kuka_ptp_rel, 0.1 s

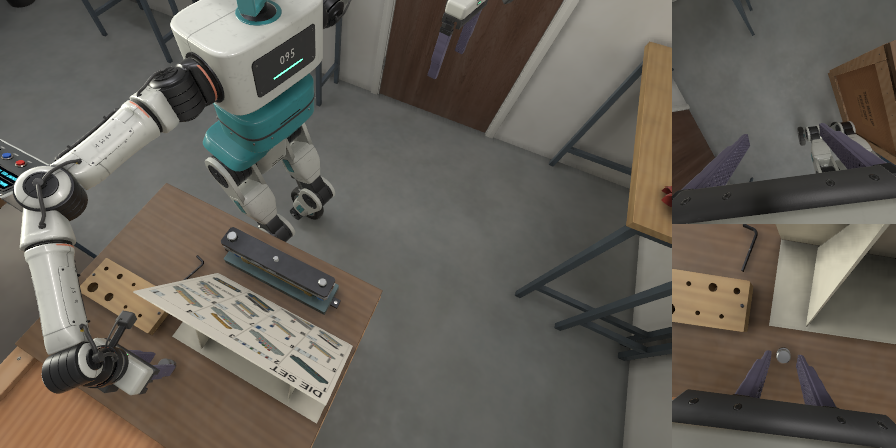R joints 107 84 -123 59 -74 82 -131, 342 -664 66, -3 13 -99, 97 22 0, 47. L joints -21 131 37 99 -51 93 -150, 407 330 346, 0 0 -100, 0 -100 0, 128. Torso joints 329. Base. Camera 686 -488 910, -28 38 -88, 76 64 4

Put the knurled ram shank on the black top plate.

R: PTP_REL {A1 -1.66, A2 -0.49, A3 -0.40, A4 -0.43, A5 1.27, A6 -1.64, A7 -0.47}
L: PTP_REL {A1 0.05, A2 -0.05, A3 -0.02, A4 0.04, A5 -0.02, A6 0.01, A7 0.00}
